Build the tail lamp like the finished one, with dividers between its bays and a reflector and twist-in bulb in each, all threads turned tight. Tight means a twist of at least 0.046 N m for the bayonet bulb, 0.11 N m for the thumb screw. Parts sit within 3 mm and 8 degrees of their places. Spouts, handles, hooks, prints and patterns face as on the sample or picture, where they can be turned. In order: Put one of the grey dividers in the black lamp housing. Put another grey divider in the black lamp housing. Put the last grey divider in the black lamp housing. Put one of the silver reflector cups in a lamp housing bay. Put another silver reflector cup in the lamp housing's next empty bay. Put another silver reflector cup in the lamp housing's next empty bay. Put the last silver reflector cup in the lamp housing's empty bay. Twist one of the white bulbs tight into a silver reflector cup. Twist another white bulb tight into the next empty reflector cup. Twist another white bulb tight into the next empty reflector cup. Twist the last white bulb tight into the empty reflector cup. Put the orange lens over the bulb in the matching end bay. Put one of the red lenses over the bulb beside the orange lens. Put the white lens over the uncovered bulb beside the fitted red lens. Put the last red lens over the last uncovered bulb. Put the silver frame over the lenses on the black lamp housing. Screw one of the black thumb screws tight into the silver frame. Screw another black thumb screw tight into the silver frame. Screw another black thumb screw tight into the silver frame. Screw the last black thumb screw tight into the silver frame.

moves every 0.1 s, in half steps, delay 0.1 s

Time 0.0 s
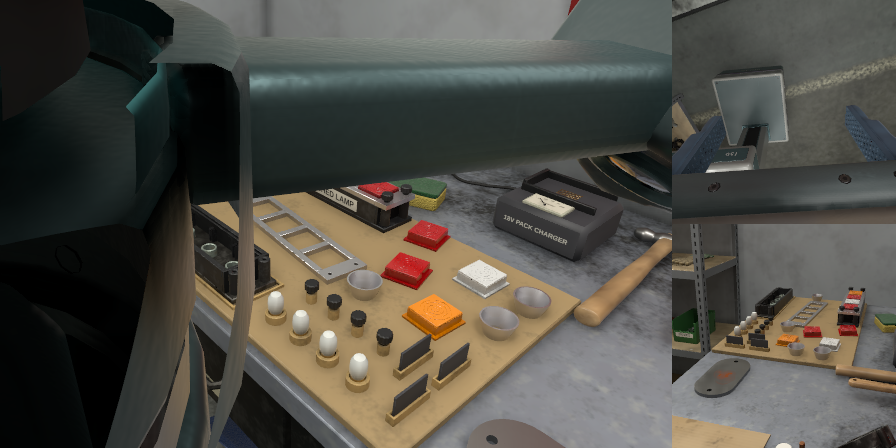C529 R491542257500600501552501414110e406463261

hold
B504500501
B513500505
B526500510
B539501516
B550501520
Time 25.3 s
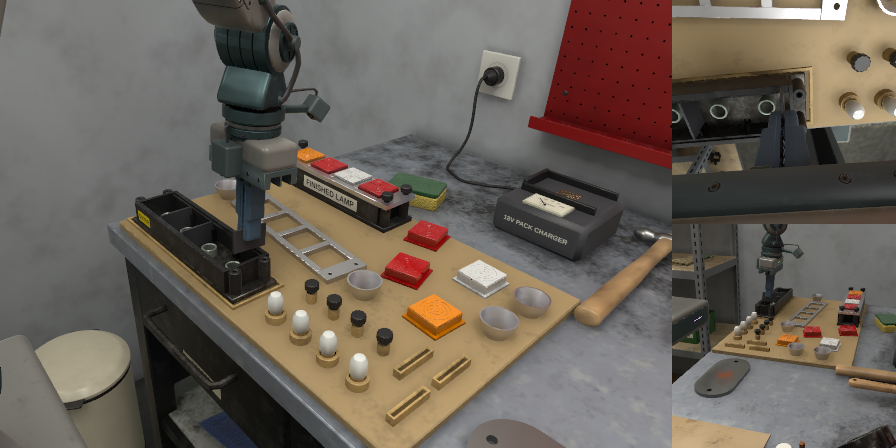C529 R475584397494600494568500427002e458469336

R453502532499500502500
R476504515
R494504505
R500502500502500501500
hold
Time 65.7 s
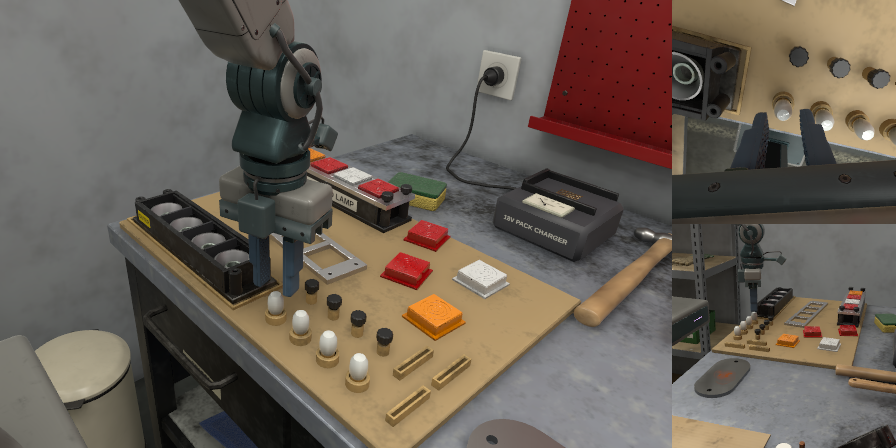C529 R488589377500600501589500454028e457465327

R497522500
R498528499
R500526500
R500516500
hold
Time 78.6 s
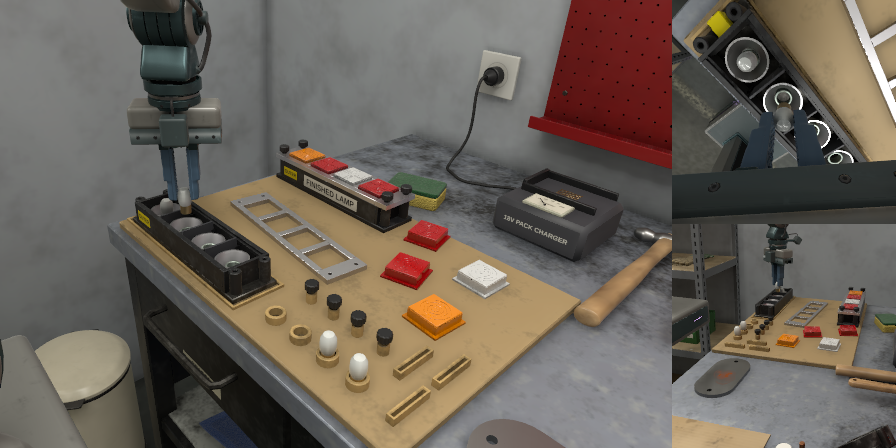C529 R452583418500600500599500516017e449472348

R501530498
R501526498
R500520500
R499514502
R499510502
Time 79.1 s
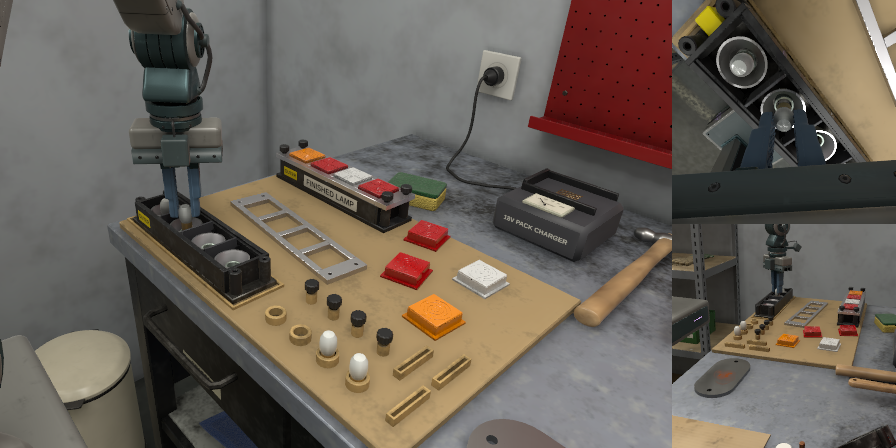C529 R452589418500600500599500516017e450474351

R500510500
R501512498
R500512500
R500508500500504500500
R500506500502516501500
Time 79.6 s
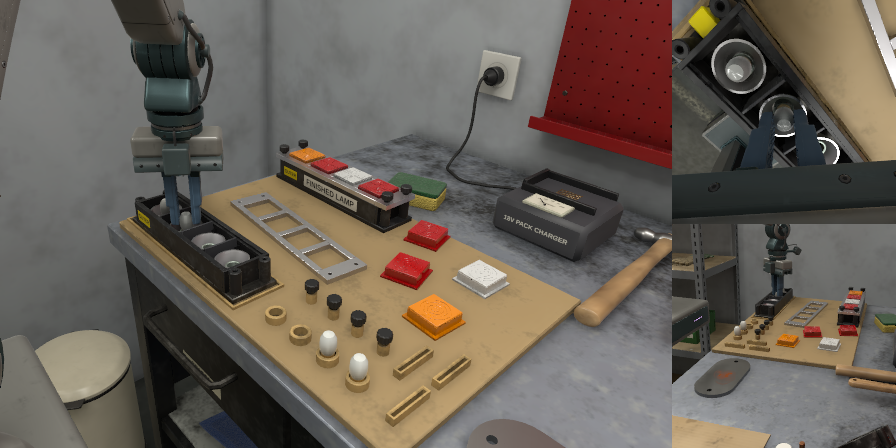C529 R452592419500600500599500516017e451475353

R500506500502534501500
R500506500500568500500
R500506500500598500500
R500506500500616500500
R501506498500620500500
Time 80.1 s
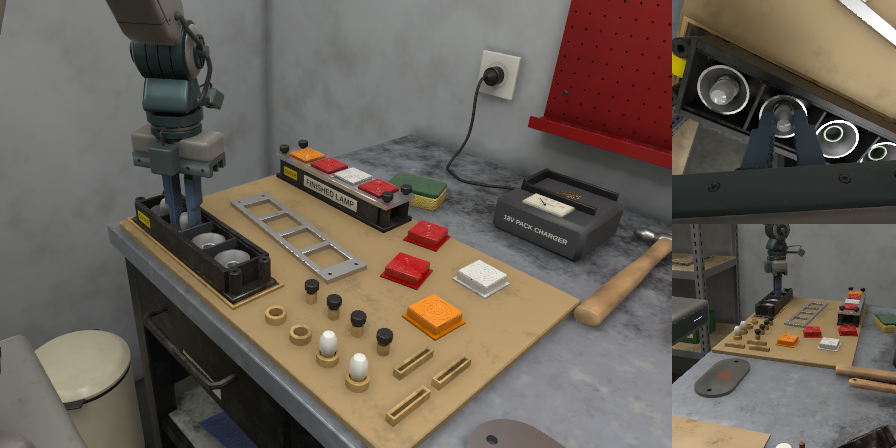C529 R452592419500600501593500463017e447475353

R501506498500620500500
R504506498500620500500
R504506498500618500500
R504504498500614500500
R504504498500590500500
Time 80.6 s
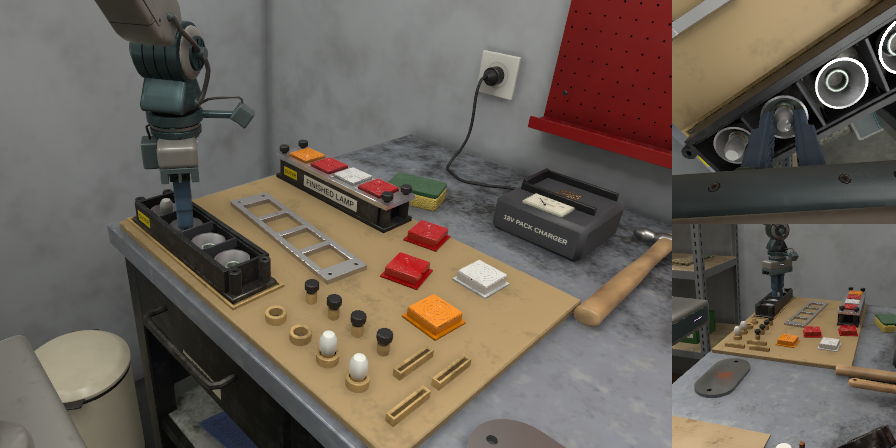C529 R452592419500600501516501401017e440475354

R504504495500560500500
R504498495500532500500
R502494497
hold
hold
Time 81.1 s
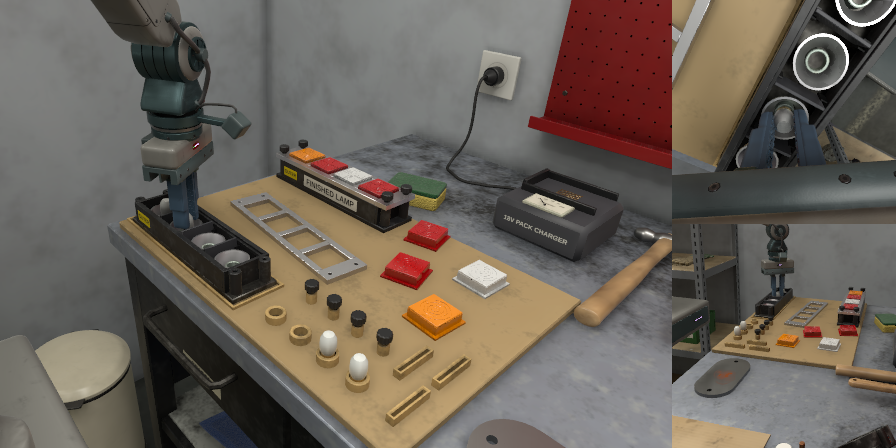C529 R452592419500600501479501402017e436475354

R502494497498500499510
R502494497498500499507
hold
R498496499
R498496499
R501484498
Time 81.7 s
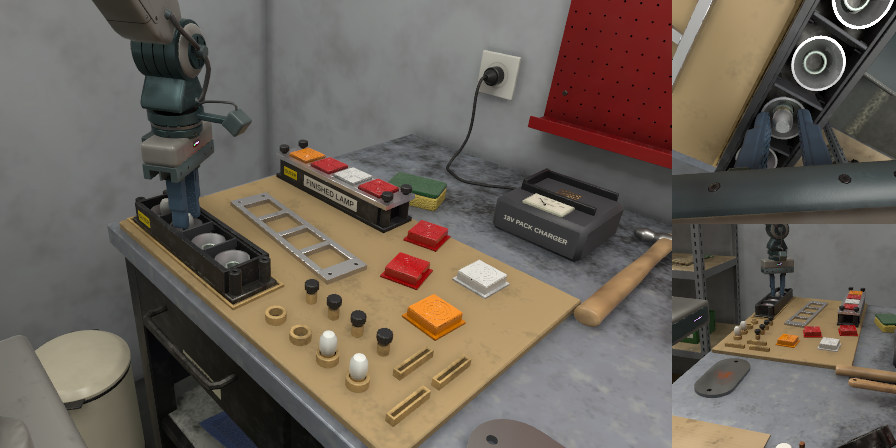C529 R452592418500600500479500402024e436475354

R506468495500498500500
R521452476500486500500
R538446456500476500504
R552460439499468502500
R558480434499464502500
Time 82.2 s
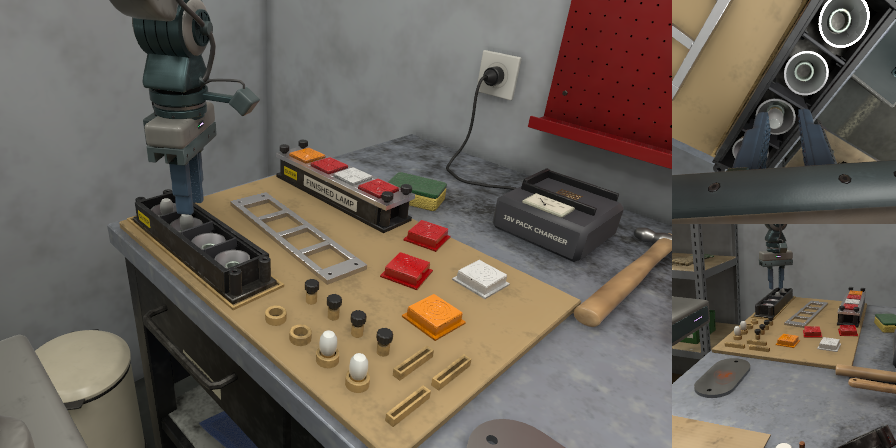C529 R456583414500600500487500401028e438471346

R560494432498460499500
R560498432498460499500
R561498431500462500500
R561500431500462500500
R561500431500460500500
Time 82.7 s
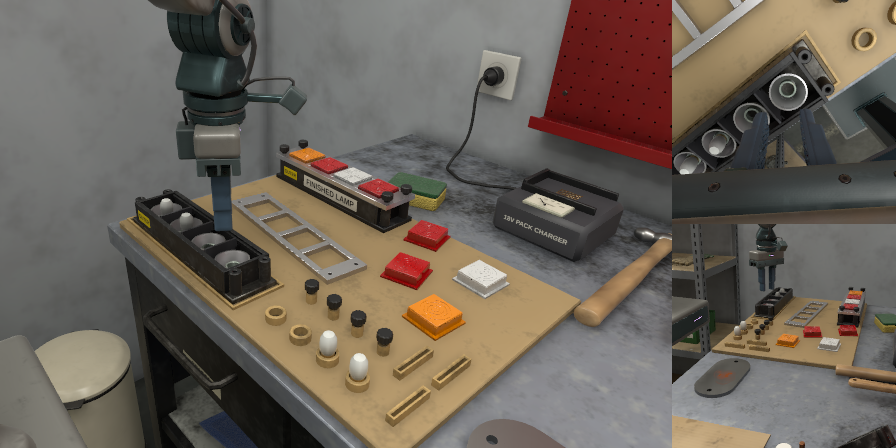C529 R471580397500600500521500402028e444466334

R560500432498460499500
R561500431498462499500
R561500431498462499500
R561500431499460502500
R561500433500460500500
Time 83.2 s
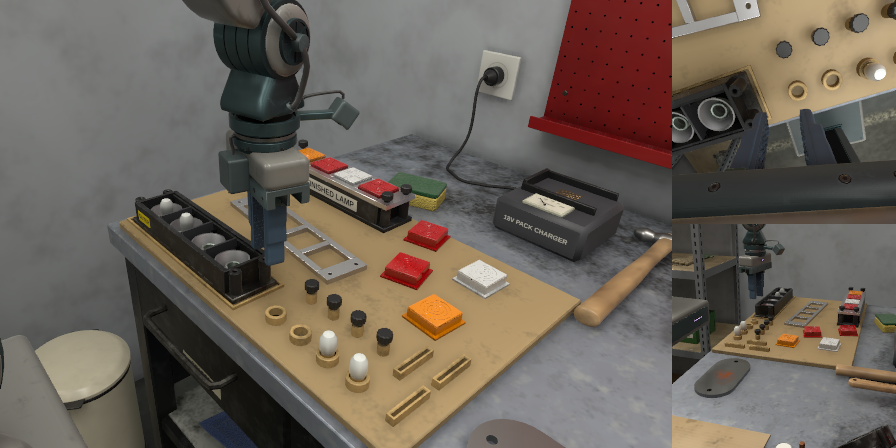C529 R486580379500600500553500415028e448464325

R560508432498460499500
R558518434498462499500
R546532447498470499500
R531542466500480500500
R513534483
